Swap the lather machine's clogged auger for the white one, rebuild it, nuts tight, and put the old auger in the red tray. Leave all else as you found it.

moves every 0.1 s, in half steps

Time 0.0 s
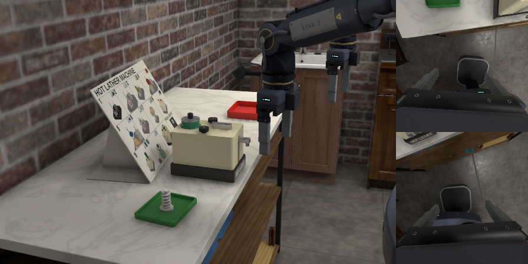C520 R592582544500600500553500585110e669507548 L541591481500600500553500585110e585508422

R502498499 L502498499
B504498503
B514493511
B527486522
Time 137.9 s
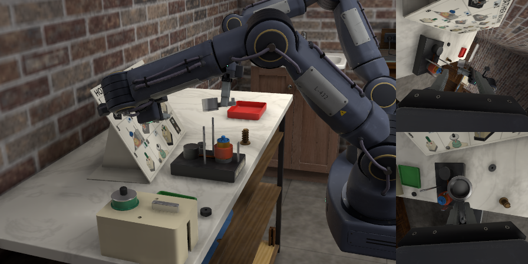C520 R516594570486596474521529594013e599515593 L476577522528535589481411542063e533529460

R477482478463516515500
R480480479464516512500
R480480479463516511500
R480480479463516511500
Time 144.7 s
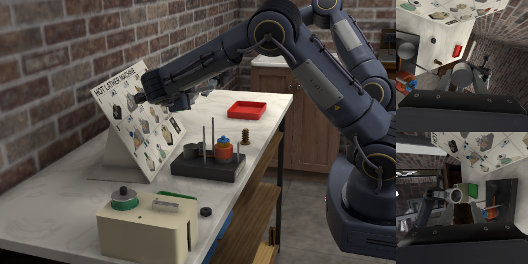C520 R501581571456541420511590541041e601531615 L492580557528534590487409539047e538524471

R502516526546482510500 L520506492468504517500
R502516526546482510500 L520506492468504517500
R502516526545480508500 L520504492468504517500
R502514526544476506500 L521502489467504519500
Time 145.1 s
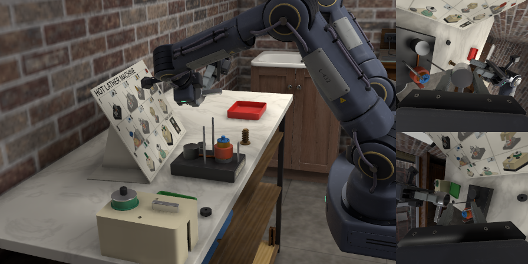C520 R501584577463564433497572570041e599528611 L497582556525558578500420560047e546519474

R502514529543476504500 L521504489466506518500e536478526
R504514529543474504500 L521504489468506517500e533482528
R503514528542472503500 L519504490470506516500
R503514528543470500500 L520502487467506515500
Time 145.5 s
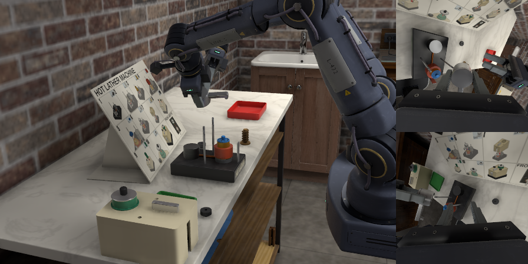C520 R501588584472582450479546586041e595526607 L501583553519577560512437577047e554514479

R503512528540470499500 L520500487467506515500
R504512529539468497500 L520502487467508515500
R504512529538466496500 L519502488467508515500
R504512529537466492500 L519500488466508513500
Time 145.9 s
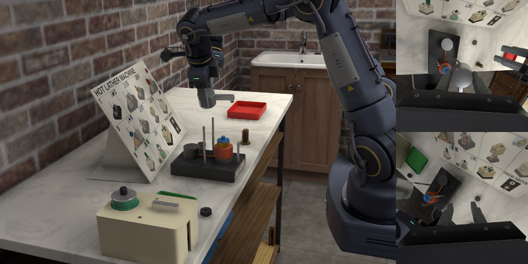C520 R502591590483594470458521588041e589526603 L504584551512591539522460589047e560512484

R504512529536466490500 L520500487466508513500
R503518528534460491500 L519500485466508513500
R502530526532448492500 L521500484465508511500
R499552519526432493500 L522508486469506510500
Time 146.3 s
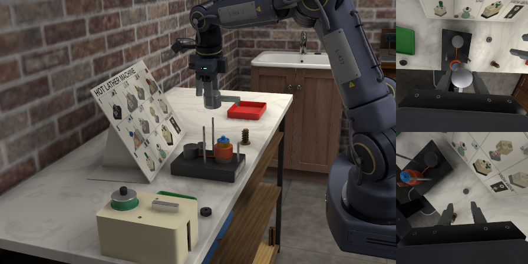C520 R502595597496600491433503574041e583528599 L508584548504599514530486594047e566512491

R494576510518414495500 L526524489475506509500
R491596500511402499500 L528540490483504507500
R491604491504400500500 L528548492
R492596489503408501500 L522538495498500501500
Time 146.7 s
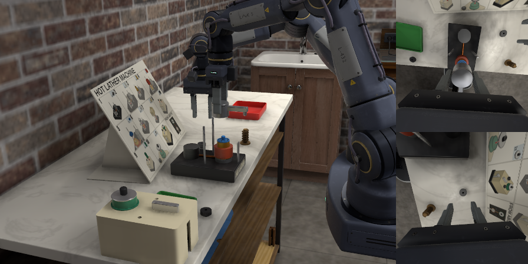C520 R500615598501600499401501514041e576537602 L514592547500600500533500594047e570512495

R493576490501426502500 L512518496
R496550493501450502500e486534516
R498520496500478500500
hold
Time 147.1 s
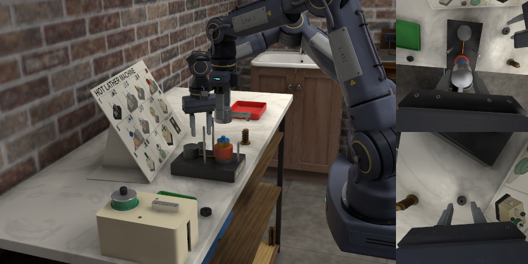C520 R499627597501600500403500476041e573544605 L515594546500600500533500594047e570512495

R502496499
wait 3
L501498497
hold
hold
L501518497e499506514
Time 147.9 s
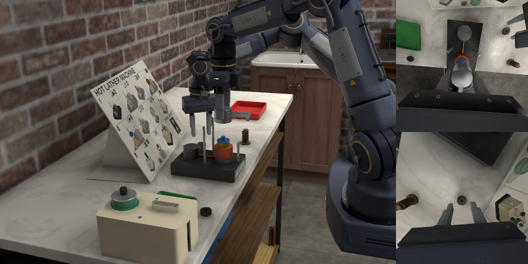C520 R499626597500600500403500476041e573543605 L515594546500600500533500594047e570512495

L503540496
L503550496
L501548497500500500500
L501536497
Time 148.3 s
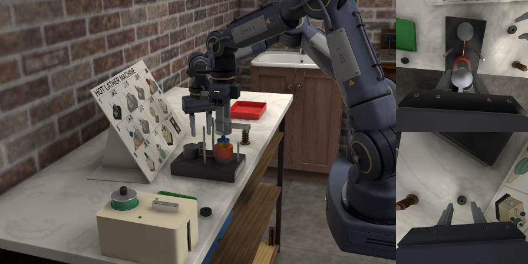C520 R499626597500600500403500476041e573543605 L515604546500600500533500594047e569514498

L504524498
L504514498
L502512499
hold
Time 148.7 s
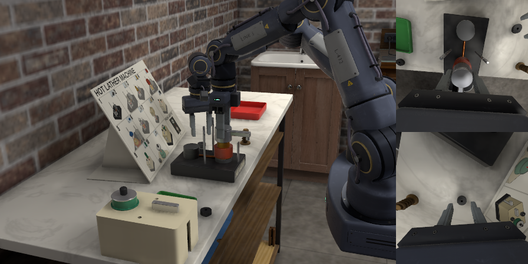C520 R499626597500600500403500476041e573543605 L515609546500600500533500594047e568515499

hold
L503498496
hold
hold
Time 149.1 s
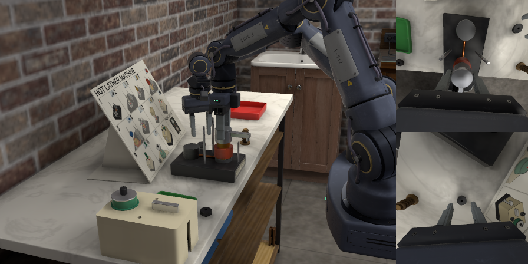C520 R499626597500600500403500476041e573543605 L515609546500600500533500594047e568515499

L502504499
L502512499
L501516497
L501514497500500500514
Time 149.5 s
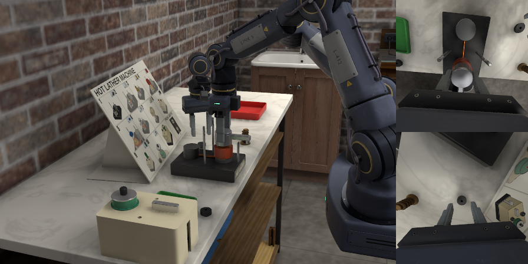C520 R499626597500600500403500476041e573543605 L515611546500600500533500594047e568516500

hold
L502500499
hold
hold
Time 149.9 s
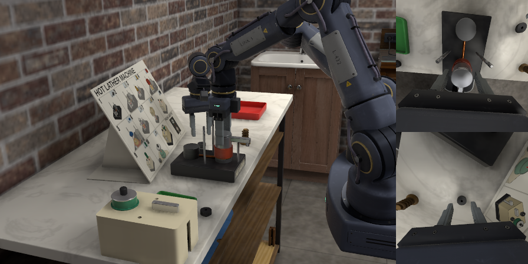C520 R499626597500600500403500476041e573543605 L515612546500600500533500594061e567516501

hold
L501494497
L501472497
L500450496500500500469
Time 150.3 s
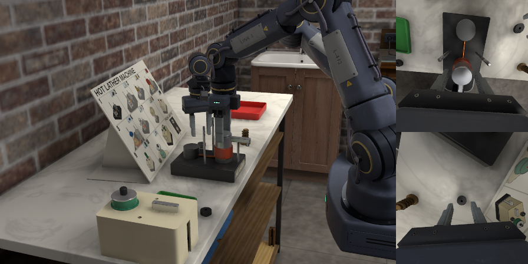C520 R499626597501600500403500476041e573543605 L515609546500600500533500594061e568516500

L495452482
L489468465
L477484440
L468492417
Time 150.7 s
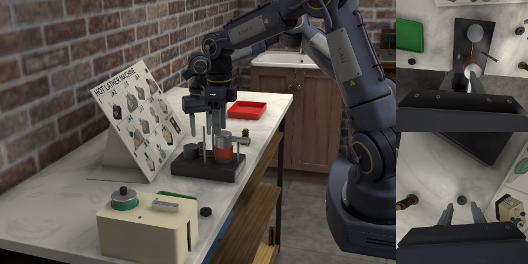C520 R499626597500600500403500476041e573543605 L511603537500600500533500594031e568513494

L462496402
L461496401e488490456
L461496401
L462496402
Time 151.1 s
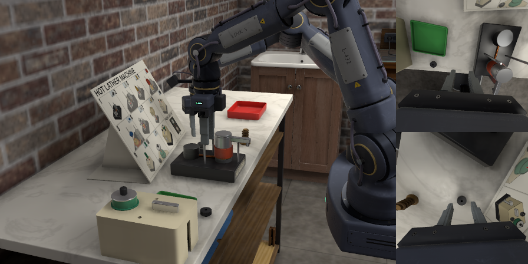C520 R499626597500600500403500476041e573543605 L502602516500600500533500594030e565510483

L462496402
L463496404
L463496404
L462496402
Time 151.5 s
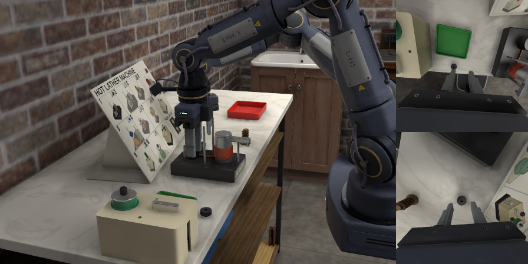C520 R499626597500600500403500476041e573543605 L494602496500600500533500594030e562510474

L460496403
L461496401
L462496402
L462496402e473512483
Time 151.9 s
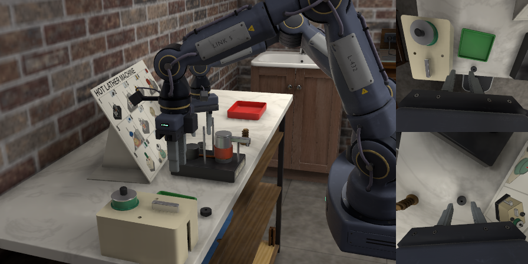C520 R499626597500600500403500476041e573543605 L485601475500600500533499594030e558511466

L462496407
L462496407498502501500
L471498423
L480498440
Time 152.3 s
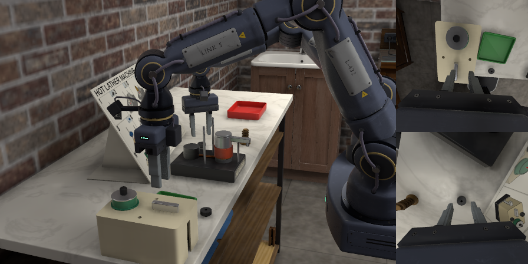C520 R499626596500600500403500476041e573543605 L478601457500600500534500594030e552514462

L491498471
L498498492
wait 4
L503498501
hold
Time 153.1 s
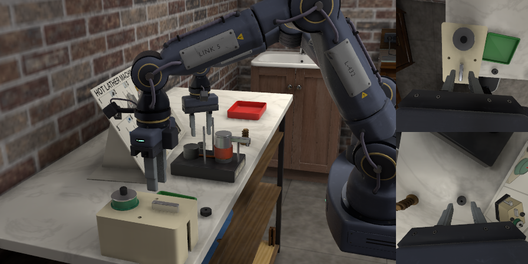C520 R499626597501600500403500476041e573543605 L477601455500600500534500594030e550515461

L503498501
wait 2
L504516498
L503534496
L503546496
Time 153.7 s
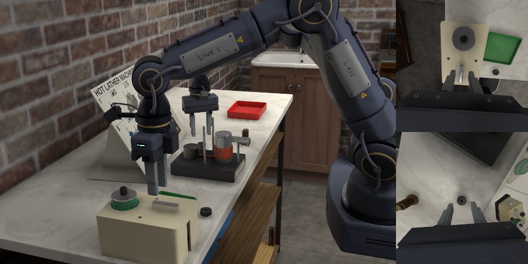C520 R499626597500600500403500476041e573543605 L477604454500600500534500594030e549515462

L502546499
L503538501
L503528501
L502514499
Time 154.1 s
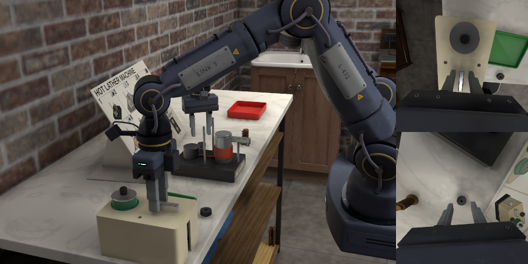C520 R499626597501600500403500476041e573543605 L477613454500600500534500594030e546517462

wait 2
L503498501500500500470
hold
L502498499
hold
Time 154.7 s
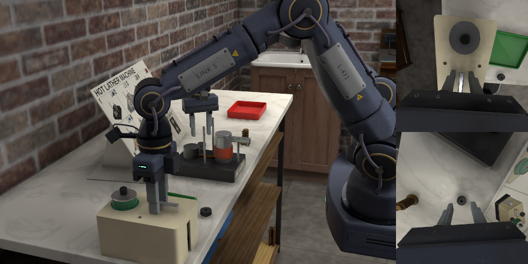C520 R499626597501600500403500476041e573543605 L477613454500600500534500594030e546518462

hold
hold
hold
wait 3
L503484501
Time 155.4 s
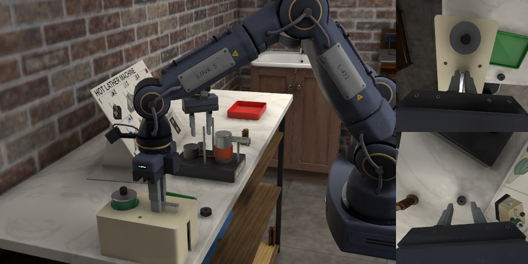C520 R499626597501600500403500476041e573543605 L477613454500600500534500594012e546518462

L503470501
L502454499
L502442499
L501420502
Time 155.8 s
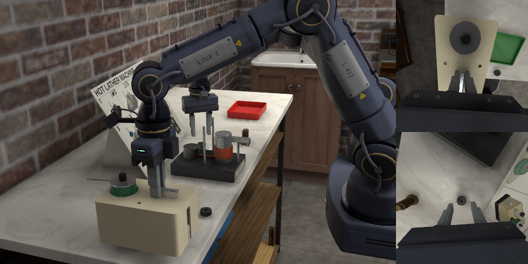C520 R499626596501600500403501476041e573543605 L477603454501600500534500594012e549516461

L502402504
L507394512e528484501
L511394526
L518406547
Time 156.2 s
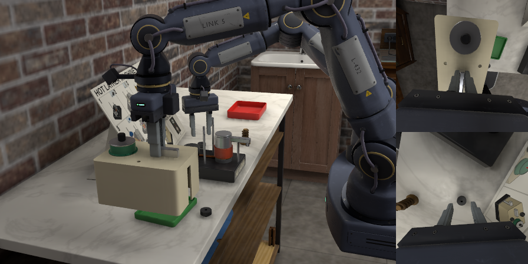C520 R499626597501600500403501476041e573543605 L478582458500600500534500594012e555512461

L523418565
L530438583
L535458597503500501500
L539478599
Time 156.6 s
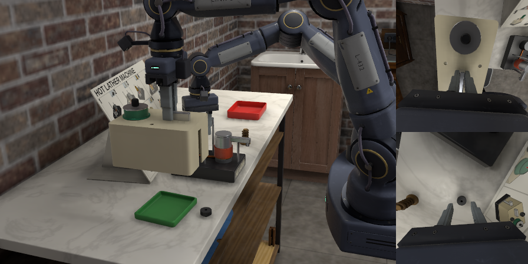C520 R499626597501600500403501476041e573543605 L484571476500600500534500594012e562509463

L539490604
L539496604
L539498604e513496538
L539496604
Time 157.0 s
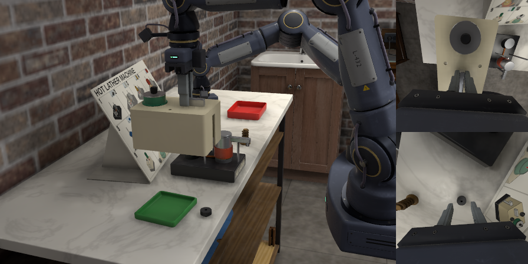C520 R499626597501600500403500476041e573543605 L493570498500600500534500594012e565508469

L539496604
L537496600
L537496600
L538496602
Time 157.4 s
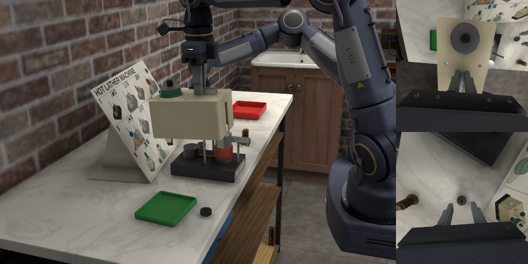C520 R499626597501600500403500476041e573543605 L500570520500600500534500594012e567508478

L540498601
L538496602
L536496599e504518563
L532496583
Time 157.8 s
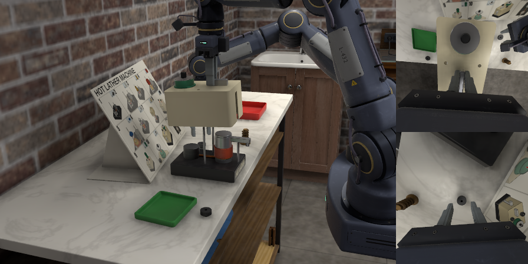C520 R499626597500600500403500476041e573543605 L508570542501600500534500594012e568511490

L524498558
L513496529
hold
L501496497
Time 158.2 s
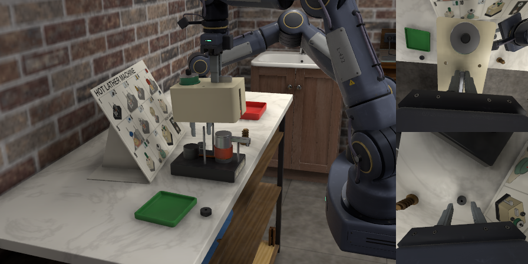C520 R499626597500600500403500476041e573543605 L510570548500600500534500594012e568513495

hold
hold
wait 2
L502498495501498502500
hold
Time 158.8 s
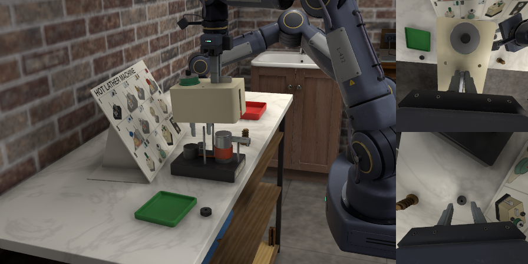C520 R499626597500600500403500476041e573543605 L510571548500600500533500594012e569513495

hold
hold
R504522498 L501508497501502506500
R504546498501500502500 L501524497504502512500
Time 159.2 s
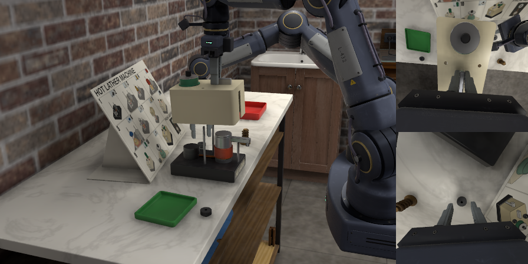C520 R499630597500600500403500476041e572544605 L510572548497600501534500594012e569512494

R504550498 L502538499504500512500
R502538499501500502480 L502544499504500507500
R502522499 L501548497
L501544497
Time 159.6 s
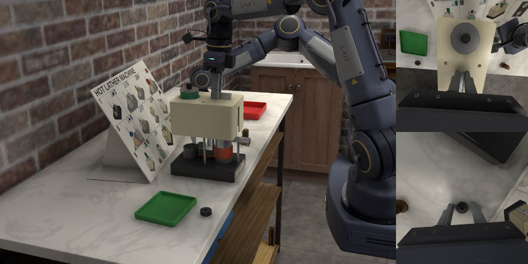C520 R499637597499600500403500476041e571547606 L510583548494600503534500594012e571511493

L501538497
L501532497
L503532496
L504534498
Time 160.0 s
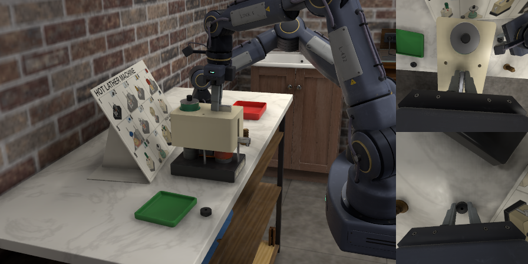C520 R499637597499600500403500476025e571547606 L510591548494600503534500594012e570512494

R501498497500500500494 L502532499
L502530499
L502524499
L501516497
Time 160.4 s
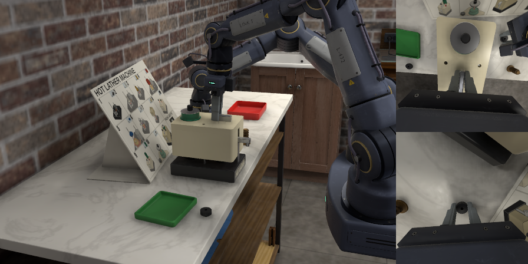C520 R499637597500600500403500476025e571547606 L510598548494600503534500594012e569513496

L501506497
hold
hold
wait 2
L501504497
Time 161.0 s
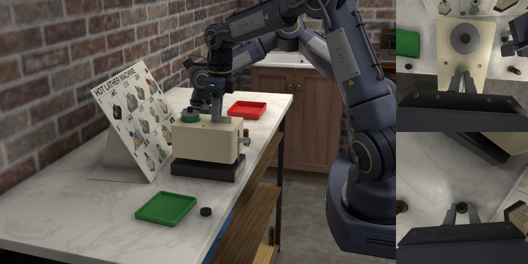C520 R499637597500600500403500476025e571547606 L510599548494600503534500594012e569513496

L501514497
L502518499
L502518499500500500517
L503510496
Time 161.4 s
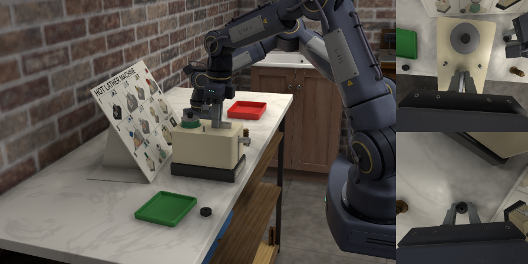C520 R499637597500600500403500476025e571547606 L510603548494600502534500594012e568514498

hold
hold
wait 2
R502496499 L502496499
R502484499 L502476499
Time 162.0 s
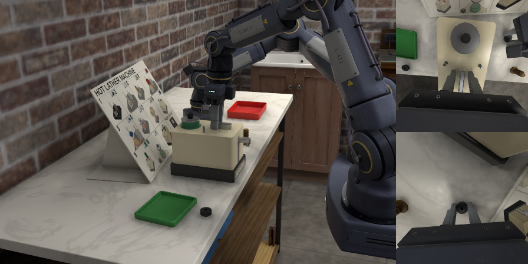C520 R499637597500600500403500476025e571547606 L510603548494600503534500594029e568514497

R502470499 L501456497501498502500
R503458496 L501460484500486500500
R502450495500498500500 L497476468502470499513e511494492
R504448486500484500500 L493488443503444496500e516490487
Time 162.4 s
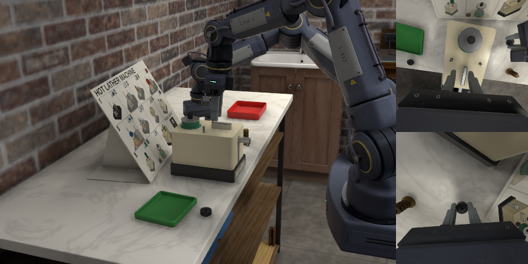C520 R499629596499600500403499476025e573544605 L509595545493600502524499597029e570512495

R508446473500466500500 L489492420504420495500
R512438451500442500500 L488494409504408495500
R516428435500420500500 L488496405503402496500
R517424430500408500500 L487498403503402496500
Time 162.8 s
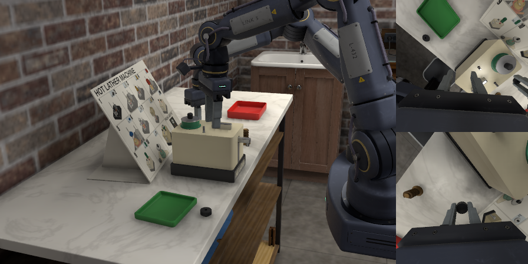C520 R501616587499600500421499439025e576538604 L507594526495600501459497591042e574509489

R519428429499408498500 L488498405503402496500
R520426426499406498500 L487502403502400495500e507498496
R519428429500408500500 L489508406502404495500
R519428429500408500500 L489522406500404496500
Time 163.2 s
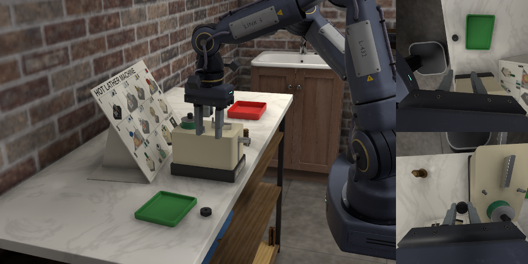C520 R505600572500600500478499402025e578533600 L504595506498600501409498541042e576508487

R517430430500412500500 L488536409499406498500
R515442442500428500500e490498485 L489558424499422498500
R512456458500446500500e489504492 L493578440499438498500
R507478478499470498500 L496592462499462498500
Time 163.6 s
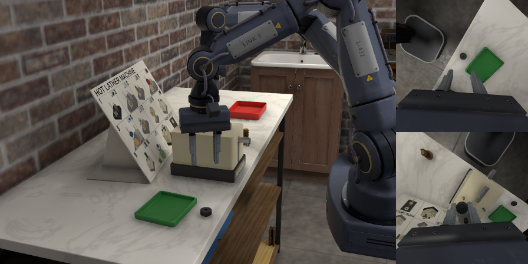C520 R508588560500600500532500405025e577532597 L501607490500600500402500482042e570511491

L498596479498480501500
L500580491498492501500
R503498501 L504556498
L504532500501500502500
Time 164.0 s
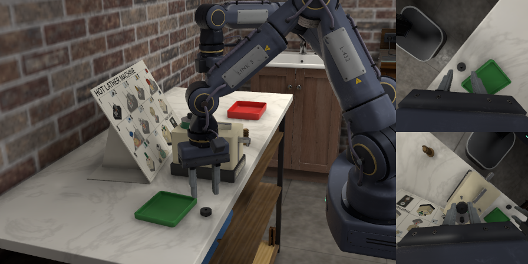C520 R508587559501600499537499407025e576532597 L501625487501600499404501473042e561516496

hold
hold
hold
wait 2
L500498500
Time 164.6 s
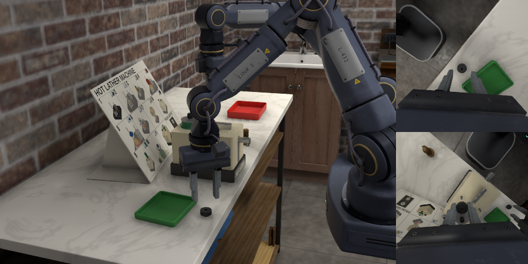C520 R508587559501600499536499407025e576532597 L501626487500600500404500473042e560517496

L499498503
hold
hold
hold
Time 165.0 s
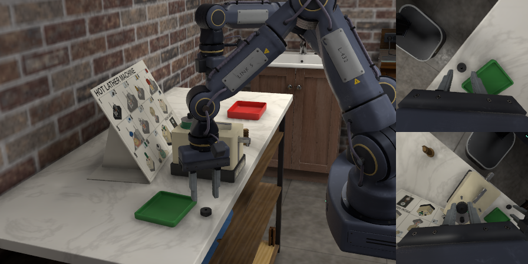C520 R508587559501600499536499407025e576532597 L501626488500600500404500473042e560517496

R500524500501500502500
R500548500
R500552500
R501538497
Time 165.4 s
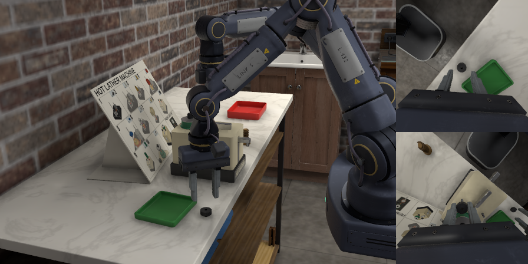C520 R508596559500600500536500407025e576534598 L501626488500600500404500473042e560517496

R502528499
R503520501
hold
R502502499
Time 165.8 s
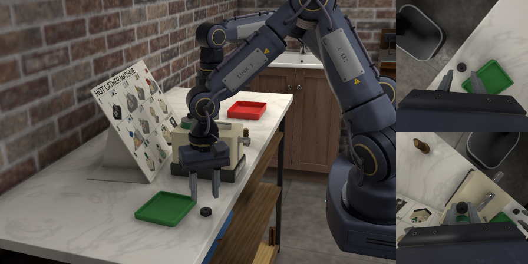C520 R508600559500600500536500407025e575535599 L501626488500600500404500473042e560517496

hold
hold
R502508499
R502518499500508500500
R502516499500550500500
